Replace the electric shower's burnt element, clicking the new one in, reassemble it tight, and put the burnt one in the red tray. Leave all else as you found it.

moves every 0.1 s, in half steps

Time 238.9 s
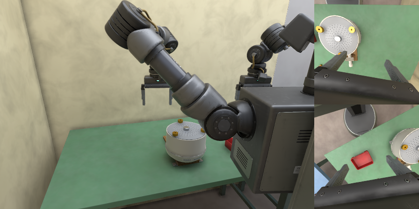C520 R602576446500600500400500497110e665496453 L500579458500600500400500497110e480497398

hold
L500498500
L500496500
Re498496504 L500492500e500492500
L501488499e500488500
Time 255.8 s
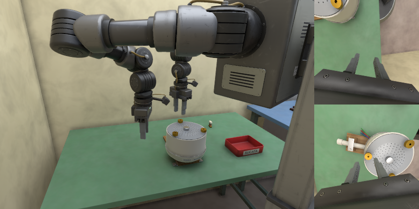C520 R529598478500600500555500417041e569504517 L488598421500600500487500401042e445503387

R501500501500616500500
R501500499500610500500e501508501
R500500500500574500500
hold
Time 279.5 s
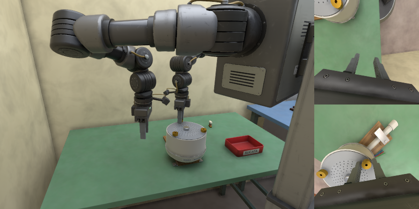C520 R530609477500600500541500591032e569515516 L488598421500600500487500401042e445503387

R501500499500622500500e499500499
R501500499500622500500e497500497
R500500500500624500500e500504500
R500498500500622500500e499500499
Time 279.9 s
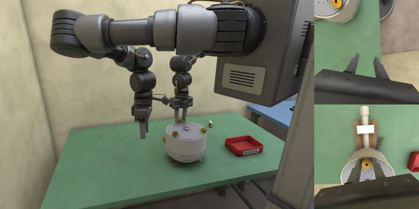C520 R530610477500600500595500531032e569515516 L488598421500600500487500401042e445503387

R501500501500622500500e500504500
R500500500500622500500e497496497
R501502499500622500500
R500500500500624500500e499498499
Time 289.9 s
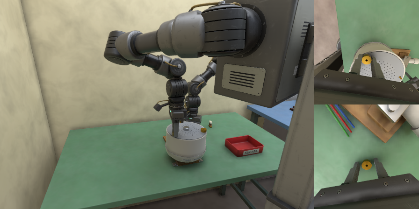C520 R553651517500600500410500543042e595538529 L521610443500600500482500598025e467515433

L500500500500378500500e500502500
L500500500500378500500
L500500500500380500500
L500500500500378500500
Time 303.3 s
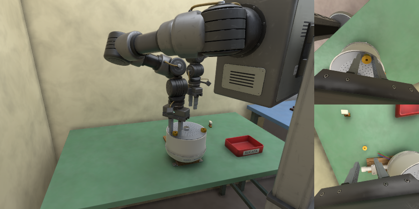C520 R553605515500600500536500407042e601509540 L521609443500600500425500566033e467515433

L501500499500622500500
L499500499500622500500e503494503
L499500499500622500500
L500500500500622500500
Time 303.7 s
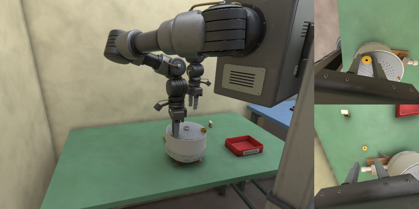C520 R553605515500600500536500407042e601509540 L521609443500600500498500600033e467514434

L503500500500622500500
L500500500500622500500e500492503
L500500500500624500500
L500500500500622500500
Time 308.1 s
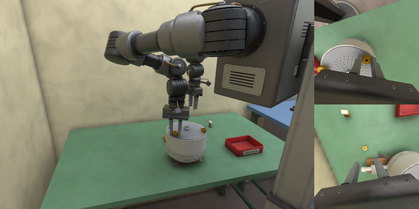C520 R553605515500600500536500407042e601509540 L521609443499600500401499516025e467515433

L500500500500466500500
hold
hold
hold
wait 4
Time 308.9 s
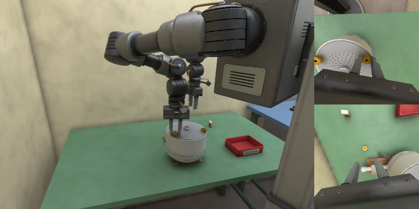C520 R553605515500600500536500407042e601509540 L521609443499600500400499501025e467515433

L500502500500546500510
L500502500500594500508
L500502500500620500500e499494501
L500500500500622500500
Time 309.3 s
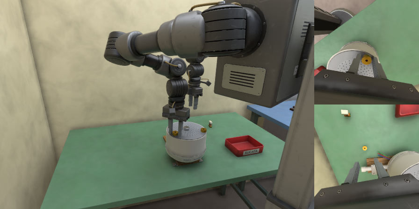C520 R553605515500600500536500407042e601509540 L521610443500600500418500557033e467515433

L501498501500622500500
L503500500500624500500
L501500499500624500500e499494501
L500500500500624500500
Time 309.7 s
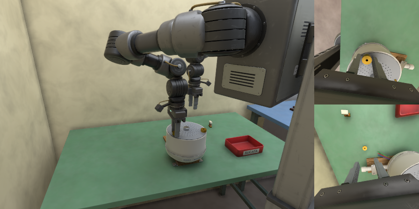C520 R553605515500600500536500407042e601509540 L521609443500600500488500599033e467515434

L500498500500624500500
L500500500500624500500e500492503
L500500500500622500500
L500500500500622500500
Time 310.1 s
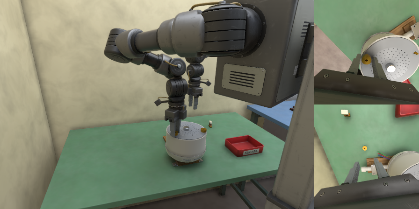C520 R553605515500600500536500407042e601509540 L521609443500600500566500575033e467513434

L501500499500622500500
L500500500500622500500e504494504
L500500500500622500500
L500500500500622500500
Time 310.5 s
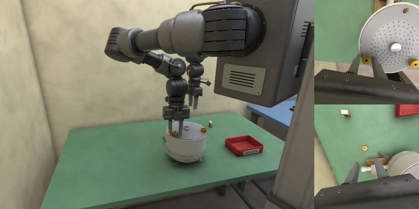C520 R553605515500600500536500407042e601509540 L521609443500600500600500503033e468512435

L500500500500622500500
L500500500500624500500e501492504
L499500499500624500500
L499500499500622500500
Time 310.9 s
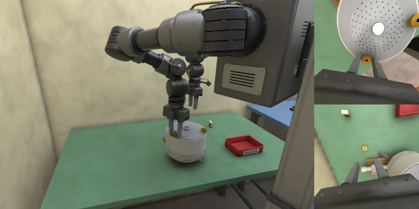C520 R553605515500600500536500407042e601509540 L521610443500600500569500427033e468511435

L500498500500622500500
L500498500500622500500e504494504
L500500500500622500500
L501500499500624500500
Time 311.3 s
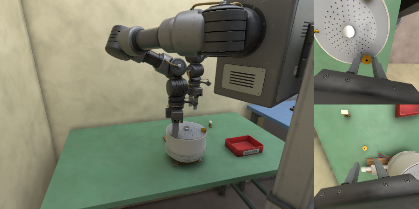C520 R553605515500600500536500407042e601509540 L521610443500600500492500400033e468510436

L501500499500624500500e504494504
L500500500500608500467
L500500500500530500500
L500500500500446500500
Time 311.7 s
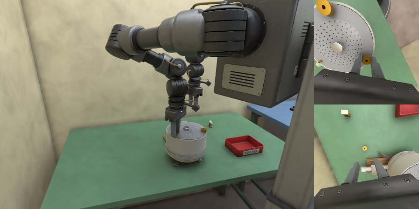C520 R553605515500600500536500407042e601509540 L521610443500600500449500414025e469510436

L500500500500394500500e500502500
L500500500500382500500
L500500500500380500500
L500500500500380500500
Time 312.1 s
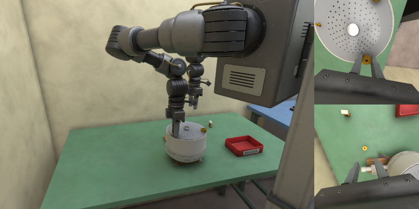C520 R553605515500600500536500407042e601509540 L521610443500600500526500403025e468511436

L500500500500382500500e497504497
L500500500500380500500
L500500500500382500500
L500500500500380500500e496504496
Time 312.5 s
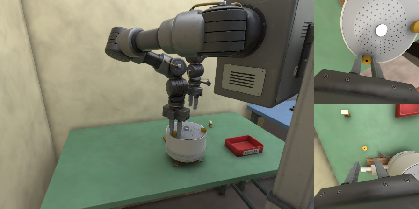C520 R553605515500600500536500407042e601509540 L521609443500600500587500452025e468512435

L501500499500380500500
L501500499500380500500
L501500499500382500500e497502497
L501500499500382500500
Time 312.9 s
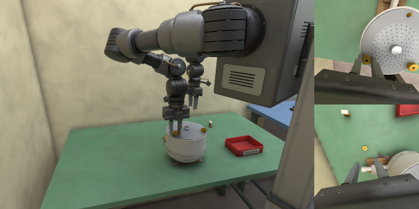C520 R553605515500600500536500407042e601509540 L521609443500600500595500531025e467513435

L501500499500382500500
L501500499500380500500
L501500499500382500500e499502499
L501500499500382500500
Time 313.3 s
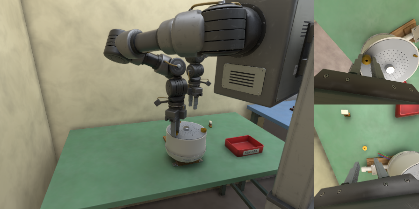C520 R553605515500600500536500407042e601509540 L521609443500600500544500590025e467513434

L501500499500382500500
L501500499500380500500
L501500499500380500500e500502500
L501500499500380500500
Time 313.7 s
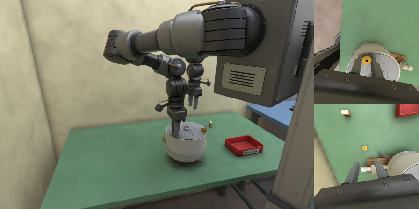C520 R553605515500600500536500407042e601509540 L521609443500600500465500594025e467514433

L500500500500382500500
L500500500500380500500
L500500500500382500500e501500501
L500498500500388500500
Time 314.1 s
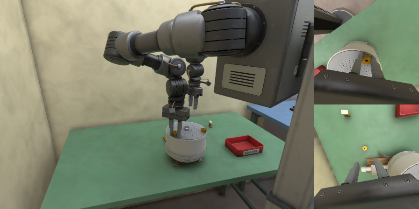C520 R553605515500600500536500407042e601509540 L521609443500600500408500540025e467515433

L501496501500426500500
L501494501
L500496500500494500500
hold
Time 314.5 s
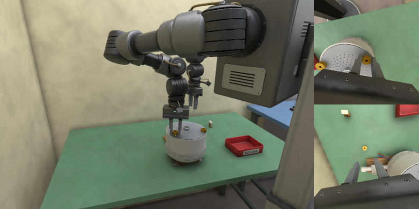C520 R553605515500600500536500407042e601509540 L521609443500600500401500517025e467514433

hold
R501498476 L500482500
R502496449 L497466497
R502494415 L482460490
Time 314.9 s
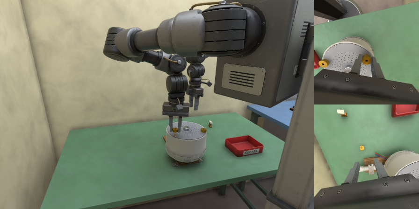C520 R553604509500600500536500407042e599509539 L521605443500600500401500517025e466512433

R503492394e445496471 L460468481
R504492378e427484460 L430492468
R503494374e417492447 L410520457
R503496374e413494437 L408554457
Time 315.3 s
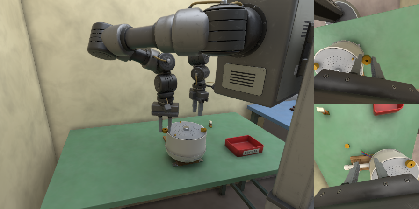C520 R554603485500600500536500407042e586508532 L507605437500600500401500517025e457509420

R501498376e410490429 L415574461
R506502380e411496419 L425586465
R509506383e420512416 L430590468
R507508398e436520423 L439598471
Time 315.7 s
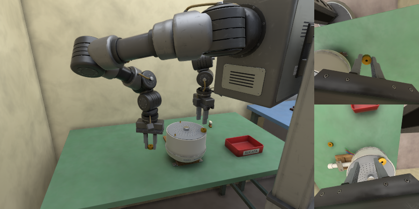C520 R555604462500600500536500407042e569508517 L492622430500600500401500517025e450519401

R502508418 L447604477
R501506448 L459610482
R501504473 L470604488e514560483
L483586495
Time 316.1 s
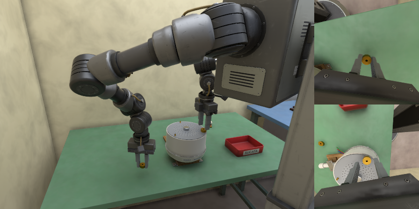C520 R555605452500600500536500407042e561511507 L484643426500600500401500517025e451531393

R501500499 L493562499
L500536500
L501522499
L500510500
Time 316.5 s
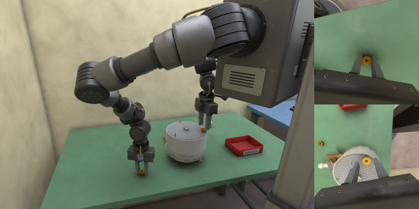C520 R555605452500600500536500407042e561511506 L483650426500600500402500517025e453537393

L500504500500500500517
L501502501
hold
hold
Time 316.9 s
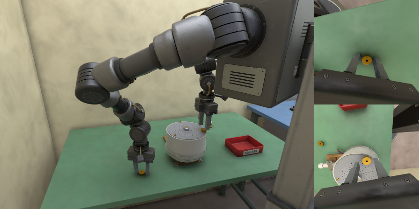C520 R555605452500600500536500407042e561511506 L483651427500600500402500517042e453538393

hold
hold
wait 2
R501514501
R500526500
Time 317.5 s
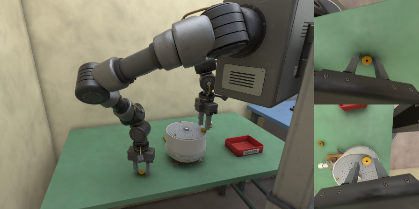C520 R555606452500600500536500407042e561512506 L483651426500600500402500517042e453538393

R500528500
R501518499
R501510499
R500504500500500500460
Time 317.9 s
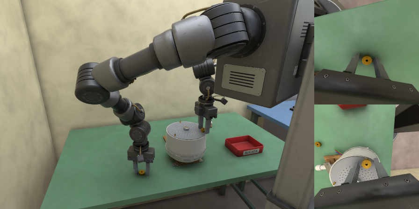C520 R555610452500600500536500407042e562516506 L483651426500600500402500517042e453538393

R500502500500500500460
R500502500500500500460
hold
R500502500500494500500
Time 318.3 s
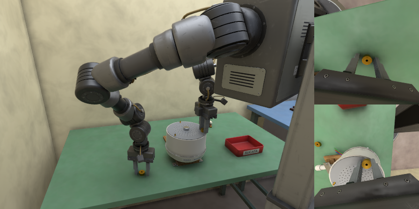C520 R555610452500600500536500407025e562516506 L483651426500600500402500517042e453538393

R500502500500456500500
R500502500500412500500
R500502500500384500500e493482493
R500502500500378500500
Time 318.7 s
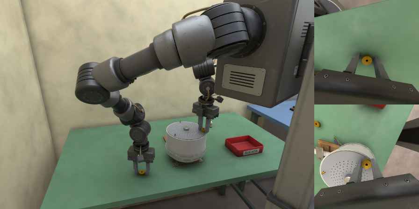C520 R555610452500600500575500433025e561514506 L483651426500600500402500517042e453538393

R500502500500376500500
R500502500500378500500e500502500
R500502500500378500500
R500502500500380500500
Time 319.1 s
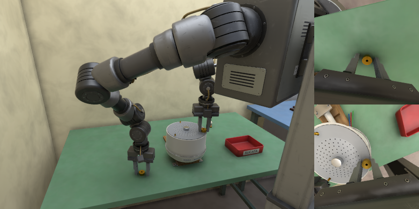C520 R555610452500600500599500510025e561513505 L483651426500600500402500517042e453538393

R500502500500378500500 L500500500
R500502500500378500500e500500500
R500502500500378500500e506516506
R500502500500378500500
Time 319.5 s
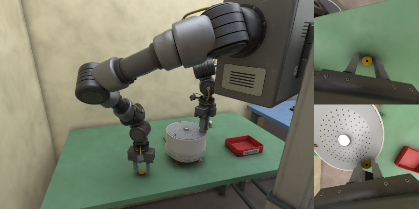C520 R555610452500600500560500580025e561512505 L483651426500600500402500517042e453538393

R500502500500378500500
R500502500500378500500
R500502500500378500500e501502501
R500502500500378500500e504514501
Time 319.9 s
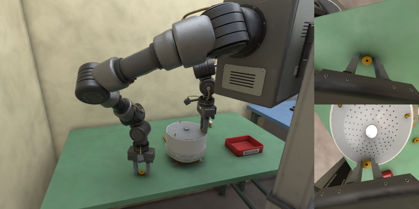C520 R555610452500600500482500598025e560512505 L483651426500600500402500517042e453538393

R500502500500378500500
R500502500500378500500
R500502500500378500500
R500502500500378500500e503510500
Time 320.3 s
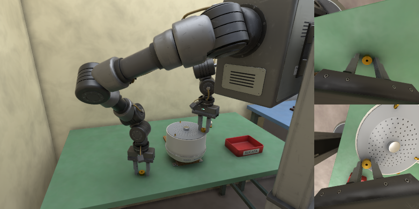C520 R555610452500600500415500553025e560511505 L483651426500600500402500517042e453538393

R500502500500378500500
R500502500500378500500
R500502500500380500500
R500502500500380500500e501504501
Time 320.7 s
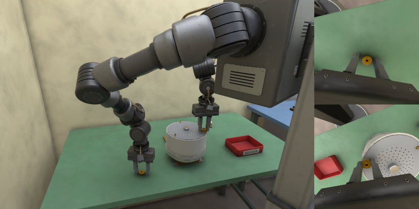C520 R555610452500600500404500474025e560511505 L483651426500600500402500517042e453538393

R500502500500378500500e506516506
R501502499500384500500
R501502499500424500500
R501502499500468500500
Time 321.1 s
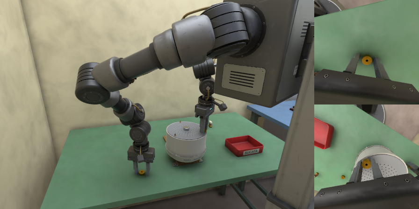C520 R555610452500600500445500417025e561512505 L483651427500600500402500517042e453538393

hold
hold
R500502500500546500510 L500478500
R500502500500592500507 L500454500500502500500
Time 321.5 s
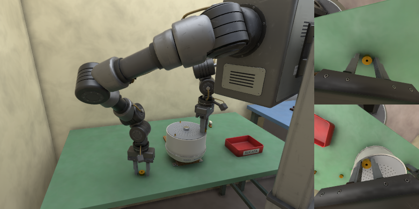C520 R555610452500600500440500420029e561513505 L483650426500600500402500517042e453537393

R500502500500620500500 L501424501500516500500e479446496
R501500499500624500500 L501404501500530500500e477430500
R501500501500624500500 L501388501500540500500e477420500
R501500501500624500500 L501386501499542501500e479416502
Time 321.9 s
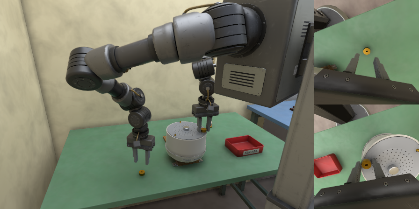C520 R555610452500600500401500489032e562516506 L483632427500600501406500533042e449525392

R501500499500624500500e501504501 L504386501500544500500
R501498499501620501500e493486493 L503392500500542500500
R500500500501622501500 L501408499499542499500
R500500500500622500500 L500430500497542500500
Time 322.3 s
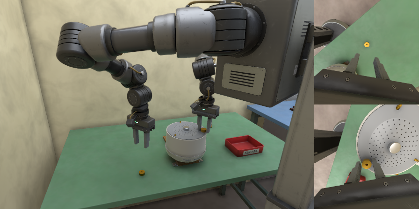C520 R555610452500600500425500567032e562516506 L484611427500600501419499559042e446509391

R500500500500624500500e504512504 L501456501499544501500
R501500501500622500500e496492496 L503476503500548500500
R500500500500622500500e493486493 L501490501500572500500
R500500500500622500500 L499496499500598500500
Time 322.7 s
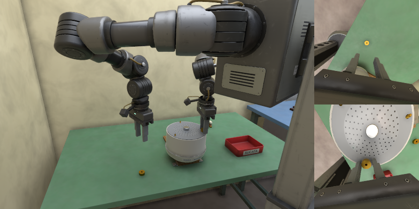C520 R555610452500600500500500600032e562516506 L484605427500600501446499584042e445504391

R500500497500622500500 L499500499500612500500
R500500500500622500500e504514501 L500500500500618500500e503494503
R500500500500622500500e494488494 L501500501499618501500
R501500501500622500500e494484497 L501500501500618500500
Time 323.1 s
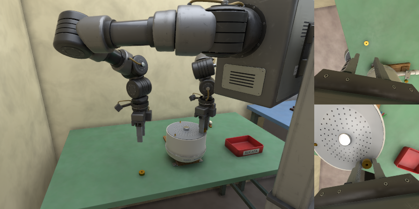C520 R555610452500600500574500567032e562517507 L484605427500600500521500598042e446503392

R501500501500622500500 L501500501500618500500
R501500499500624500500 L500500497500620500500
R499500499500622500500e503508503 L500500500500620500500
R500500500500622500500e494488494 L500500500500620500500
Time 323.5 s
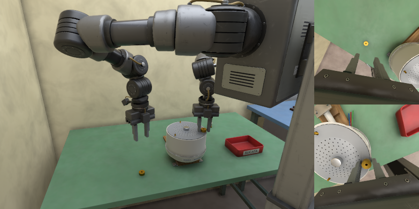C520 R555610452500600500600500490032e563518507 L484605427500600500586500552042e446503392

R501500501500622500500 L500500500500618500500
R500498500500624500500e500500500 L501500499500618500500e501494504
R501500499500622500500 L500500500500618500500
R500500500500606500467 L501500501500618500500
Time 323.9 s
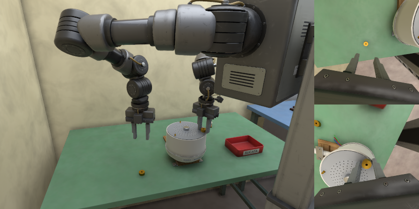C520 R555610452500600500560500420032e562517507 L484605427500600499597500474042e446502393

R501500501500530500500 L501500501500620500500e497510494
R501500501500444500500 L500498500500618500500
R500500500500392500500e494484497 L499500499500620500500
R500500500500378500500 L500500500500618500500
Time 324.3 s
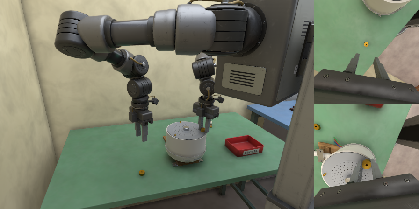C520 R555610452500600500571500430024e562517507 L484605427500600499548500412042e446504392

R500500500500378500500 L500500500500618500500
R501500499500378500500e491480492 L501498501500610500500
R501500499500376500500 L500500500500574500500
R501500499500376500500 L500500500500534500500
